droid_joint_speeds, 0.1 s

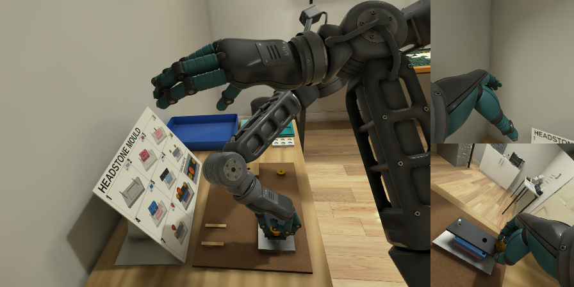R joints 61 16 -86 66 94 -98 -129, 446 -70 900, 0 1 -100, -100 0 0, 31, tips 15 24 125, 24 70 125, 6 70 125, -10 40 66. L joints 37 5 -48 121 -41 -95 81, 559 30 1296, 81 -15 -57, -52 -64 -57, 96, tips 15 12 123, 21 -106 124, 4 -106 125, -13 -107 122. Torso joints 559. Camera 465 371 1435, 18 -83 -53, -98 -14 -13

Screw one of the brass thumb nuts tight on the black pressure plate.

[0.03, -0.07, -0.09, 0.03, -0.15, -0.11, -0.35, 0.68, 0.000, 0.000, 0.000, 0.000, 0.000, 0.000, 0.000, 0.000, 0.000, 0.000, 0.000, 0.000, 0.00, 0.01, 0.00, 0.01, 0.00, 0.00, -0.01, 0.00, 0.000, 0.000, 0.000, 0.000, 0.000, 0.000, 0.000, 0.000, 0.000, 0.000, 0.000, 0.000, 0.000]
